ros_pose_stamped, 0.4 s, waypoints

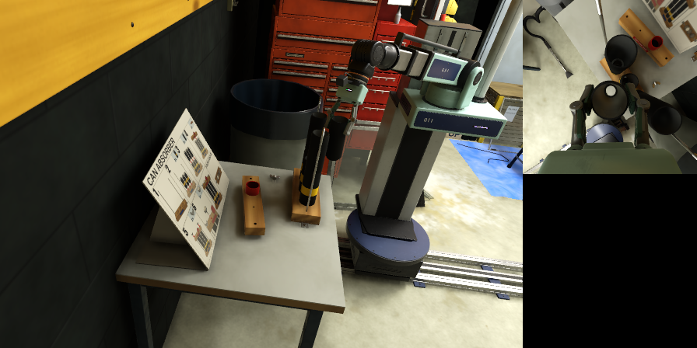R 530 -470 289, 39 -21 -90, -52 -85 -3, 51. Camera 1521 -625 731, -84 -5 -54, -12 99 9
pose: {position: {x: 0.5300, y: -0.4695, z: 0.2894}, orientation: {x: 0.936, y: -0.267, z: 0.222, w: 0.049}}
gripper: {position: 0.0509}

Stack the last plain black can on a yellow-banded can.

pose: {position: {x: 0.5147, y: -0.5227, z: 0.2822}, orientation: {x: 0.948, y: -0.197, z: 0.246, w: 0.049}}
gripper: {position: 0.0410}
